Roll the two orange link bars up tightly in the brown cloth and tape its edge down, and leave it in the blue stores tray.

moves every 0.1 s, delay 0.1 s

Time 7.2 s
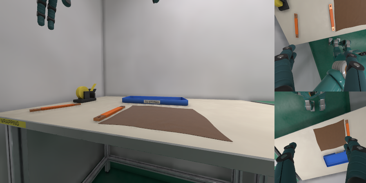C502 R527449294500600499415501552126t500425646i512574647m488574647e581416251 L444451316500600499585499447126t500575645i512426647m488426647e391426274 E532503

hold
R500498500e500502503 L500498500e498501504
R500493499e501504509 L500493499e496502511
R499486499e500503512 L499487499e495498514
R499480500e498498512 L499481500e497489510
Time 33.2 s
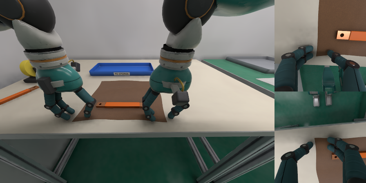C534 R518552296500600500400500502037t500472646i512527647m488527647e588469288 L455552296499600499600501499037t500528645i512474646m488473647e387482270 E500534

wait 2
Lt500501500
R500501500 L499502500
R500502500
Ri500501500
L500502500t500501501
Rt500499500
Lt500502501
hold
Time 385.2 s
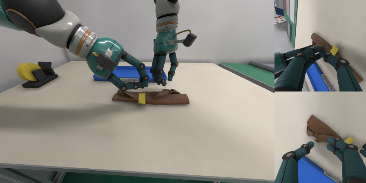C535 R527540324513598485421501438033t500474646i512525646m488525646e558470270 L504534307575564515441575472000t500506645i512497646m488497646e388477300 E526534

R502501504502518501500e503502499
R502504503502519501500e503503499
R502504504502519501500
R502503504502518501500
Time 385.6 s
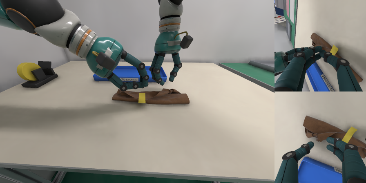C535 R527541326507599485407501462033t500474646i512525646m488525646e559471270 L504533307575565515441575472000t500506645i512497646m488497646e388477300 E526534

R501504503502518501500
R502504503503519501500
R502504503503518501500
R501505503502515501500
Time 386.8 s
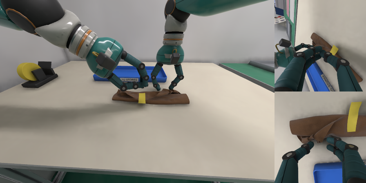C535 R528550328499599490400500506033t500474646i512525646m488525646e562478269 L504534307575565515441575472000t500506645i512497646m488497646e388477300 E526534

hold
R500500500
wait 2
Rt500506499i500496500m500495500
R500499499
R500498499t500506500i500496500
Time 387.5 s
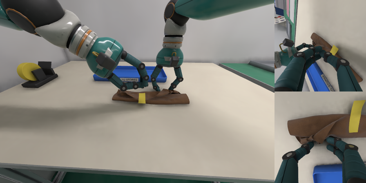C535 R528552328499599490400500506032t500475646i512524646m488524646e562478269 L504534307575565515441575472000t500506645i512497646m488497646e388477300 E526534

R500497499t500505500i500496500m500495500
R499497499t500504500i500496500m500495500
R499498499500501500500t500505500i500496500m500495500
R500499500t500505500i500496500m500495500
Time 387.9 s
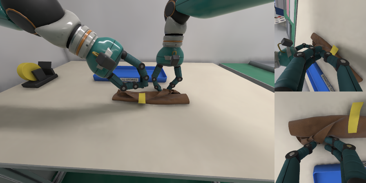C535 R528551327499599490400500506019t500482645i512519646m488518647e563478269 L504534307575564515441575472000t500506645i512497646m488497646e388477300 E526534

Rt500504500i500496500m500495500
Rt500505500i500496500m500495500
Rt500505500i500496500m500495500
Rt500505500i500496500m500495500
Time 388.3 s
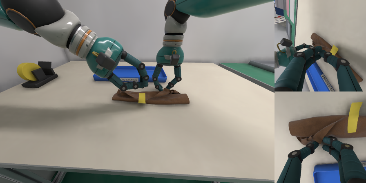C535 R528550327499599490400500507009t500488645i512515646m488512647e563478269 L504534307575565515441575472000t500506645i512497646m488497646e388477300 E526534

Rt500505500i500496500m500495500
Rt500505500i500495500m500495500
Rt500505500i500495500m500495500
Rt500505500i500495500m500495500
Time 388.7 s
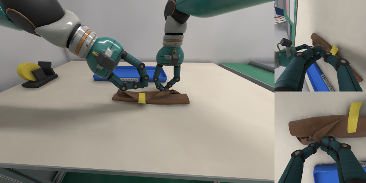C535 R528550327499599490400500507000t500494645i512509647m488506647e563478269 L504534307575565515441575472000t500506645i512497646m488497646e388477300 E526534

Ri500495500m500494500
Ri500495500
Ri500494500
Ri500498499m500496498
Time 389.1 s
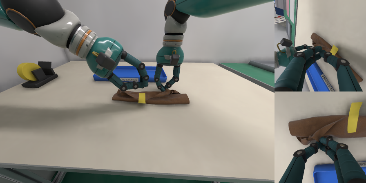C535 R528550327499599490400500507000t500496647i512506647m488504648e563478269 L504534307575565515441575472000t500506645i512497646m488497646e388477300 E526534

Rt500509496i500495497m500492496
Rt500514493i500492495m500488494
Rt500516492i500490495m500486494
hold
Rm500487494
hold
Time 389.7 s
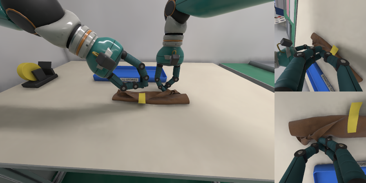C535 R528550327499599490400500507000t500498646i512503646m488502648e563478269 L504534307575565515441575472000t500506645i512497646m488497646e388477300 E526534

R500499499501500500500
R500495498505499499500e516492498
R501491496510499499500e528487495
R501490493514500499500
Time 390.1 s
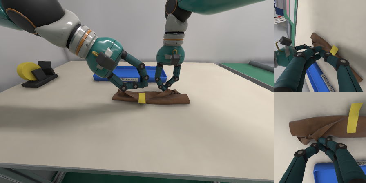C535 R528549327500600495400500506000t500499646i512503646m488502648e566476268 L504534307575565515441575472000t500506645i512497646m488497646e388477300 E526534

R502491491515500499500
R501494489515500499500
R501495489516500499500
R501497488516500499500
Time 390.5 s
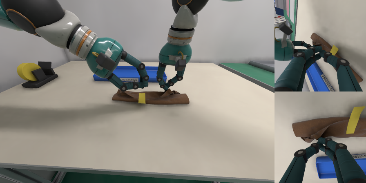C535 R529546324502598518400501506000t500499646i512503646m488502648e580472264 L504534307575564515441575472000t500506645i512497646m488497646e388477300 E526534

R501499487516500499500i500491496
R501501487516500499500
R501503487515500499500
R501505487513500499500
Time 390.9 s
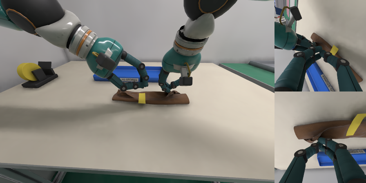C535 R529545319503591541400501506000t500499646i512503646m488502648e589471260 L504534307575564515441576472000t500506645i512497646m488497646e388477300 E526534

R501505488512500499500
R501505490510500499500
R501506491509500499500
R501507491508500499500
